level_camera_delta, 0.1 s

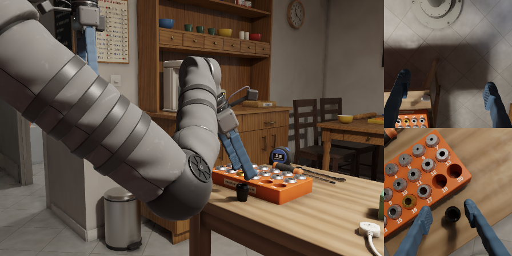R 126 203 779, 44 88 19, 28 6 -96, 56. L -261 -13 824, 0 100 0, -49 0 87, 124. Camera 286, 0 14 99, 100 -1 0

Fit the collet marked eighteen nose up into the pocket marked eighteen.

R484493509510517512500 L500500500
